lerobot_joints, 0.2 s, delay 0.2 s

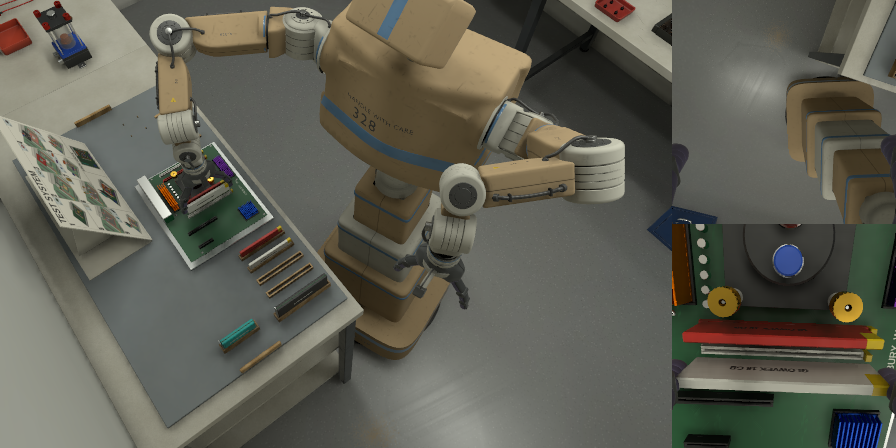R joints 98 57 -122 103 -64 -1 -25, 350 -405 82, 0 0 -100, -94 35 0, 126, tips 0 -73 146, 0 71 146. L joints 144 28 -124 105 -73 42 -111, 369 254 360, 0 0 -100, 0 -100 0, 126, tips 0 75 146, 0 -74 147. Torso joints 554. Base. Camera 811 318 1388, -39 -26 -88, -54 84 0
{"right_j1.pos": 98.5, "right_j2.pos": 56.8, "right_j3.pos": -122.1, "right_j4.pos": 102.9, "right_j5.pos": -64.2, "right_j6.pos": -1.4, "right_j7.pos": -25.0, "right_grip.pos": 100, "right_thumb_x.pos": 0.0, "right_thumb_y.pos": -73.0, "right_thumb_z.pos": 145.5, "right_index_x.pos": 0.0, "right_index_y.pos": 70.5, "right_index_z.pos": 146.1, "left_j1.pos": 143.5, "left_j2.pos": 27.6, "left_j3.pos": -124.3, "left_j4.pos": 104.7, "left_j5.pos": -73.2, "left_j6.pos": 42.4, "left_j7.pos": -110.8, "left_grip.pos": 100, "left_thumb_x.pos": 0.0, "left_thumb_y.pos": 74.6, "left_thumb_z.pos": 146.0, "left_index_x.pos": 0.0, "left_index_y.pos": -74.0, "left_index_z.pos": 146.6, "t1.pos": 553.8, "forward.pos": 0.0, "left.pos": 0.0, "turn_left.pos": 0.0}

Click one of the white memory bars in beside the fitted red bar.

{"right_j1.pos": 97.1, "right_j2.pos": 56.6, "right_j3.pos": -122.3, "right_j4.pos": 101.9, "right_j5.pos": -63.0, "right_j6.pos": -2.0, "right_j7.pos": -25.6, "right_grip.pos": 89, "right_thumb_x.pos": 0.0, "right_thumb_y.pos": -21.2, "right_thumb_z.pos": 149.5, "right_index_x.pos": 0.0, "right_index_y.pos": -8.4, "right_index_z.pos": 133.5, "left_j1.pos": 143.5, "left_j2.pos": 27.6, "left_j3.pos": -124.3, "left_j4.pos": 104.8, "left_j5.pos": -73.2, "left_j6.pos": 42.3, "left_j7.pos": -110.8, "left_grip.pos": 100, "left_thumb_x.pos": 0.0, "left_thumb_y.pos": 74.6, "left_thumb_z.pos": 146.0, "left_index_x.pos": 0.0, "left_index_y.pos": -74.0, "left_index_z.pos": 146.6, "t1.pos": 553.8, "forward.pos": 0.0, "left.pos": 0.0, "turn_left.pos": 0.0}
